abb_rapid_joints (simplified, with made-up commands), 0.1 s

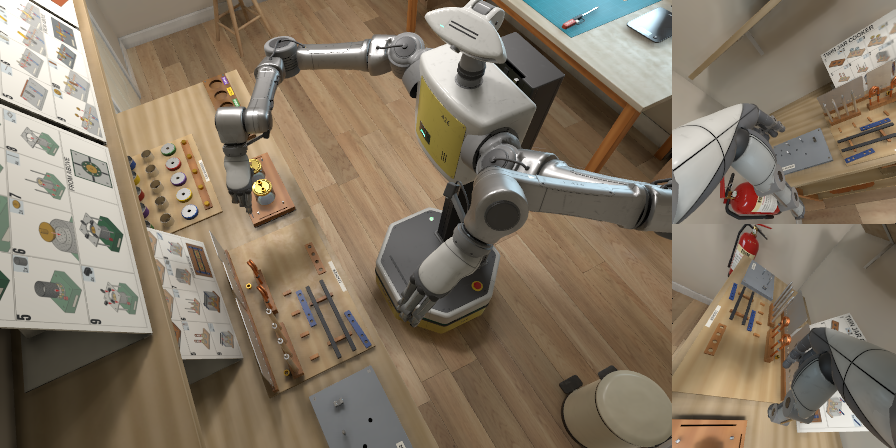R joints 71 53 -55 105 87 -63 -6, 672 -100 1054, 7 -3 -100, 36 93 0, 40, tips 12 11 134, 17 88 136, 6 47 81, -11 44 71. L joints 55 129 -26 135 106 -70 55, 425 441 1286, 0 0 -100, -97 -26 0, 104, tips 9 10 133, 25 -112 135, 6 -113 136, -11 -113 131. Torso joints 725. Base. Camera 652 682 2061, -14 -50 -85, -91 40 -8
T_ROB_R: MoveAbsJ [70.8,52.8,-55.2,105.0,86.8,-63.4,-5.6], v10, fine, tool0;
T_ROB_R: g_MoveTo 39.8;
T_ROB_R: Set_thumb [12.2,11.4,133.9];
T_ROB_R: Set_index [16.5,88.0,135.6];
T_ROB_R: Set_middle [6.4,46.8,80.6];
T_ROB_R: Set_ring [-10.5,43.8,71.1];
T_ROB_L: MoveAbsJ [55.2,128.7,-25.7,134.5,105.8,-69.7,55.4], v10, fine, tool0;
T_ROB_L: g_MoveTo 103.7;
T_ROB_L: Set_thumb [8.7,10.3,133.0];
T_ROB_L: Set_index [25.4,-112.0,135.0];
T_ROB_L: Set_middle [6.3,-113.1,135.5];
T_ROB_L: Set_ring [-11.4,-113.1,131.2];
Set_torso [725.2];
Set_base [0.0,0.0,0.0];

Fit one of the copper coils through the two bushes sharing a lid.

T_ROB_R: MoveAbsJ [73.7,45.8,-55.6,97.5,89.9,-64.6,-16.9], v300, fine, tool0;
T_ROB_R: g_MoveTo 36.1;
T_ROB_R: Set_thumb [13.0,14.0,133.9];
T_ROB_R: Set_index [16.5,86.6,135.5];
T_ROB_R: Set_middle [6.5,47.2,81.4];
T_ROB_R: Set_ring [-10.5,43.8,71.2];
T_ROB_L: MoveAbsJ [55.3,128.7,-25.9,134.5,105.9,-69.6,55.3], v10, fine, tool0;
T_ROB_L: g_MoveTo 103.5;
T_ROB_L: Set_thumb [9.2,9.6,133.8];
T_ROB_L: Set_index [25.3,-111.7,134.8];
T_ROB_L: Set_middle [6.9,-112.4,134.7];
T_ROB_L: Set_ring [-11.4,-113.3,131.1];
Set_base [-0.1,0.0,0.0];
